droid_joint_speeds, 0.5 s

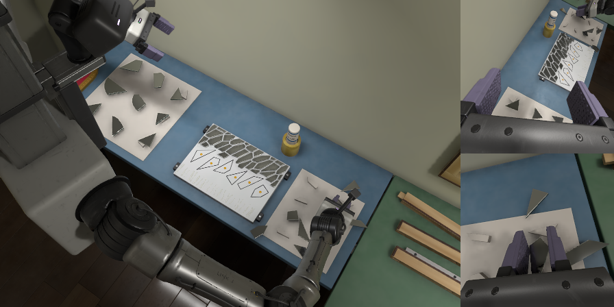R joints 42 62 -71 84 47 -12 -153, 593 -428 42, 77 23 -60, 28 -96 0, 28. L joints 138 65 -147 135 75 -15 -157, 440 205 341, 49 -66 -57, -81 -59 0, 94. Torso joints 468. Base. Camera 11 -609 1323, 30 37 -88, 76 -65 -1

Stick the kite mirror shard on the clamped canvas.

[-0.44, -0.02, 0.58, 0.69, -0.84, -0.70, 0.74, 0.76, 0.00, 0.00, 0.00, 0.00, 0.00, 0.00, 0.00, 0.00, 0.000, 0.000, 0.000, 0.000]
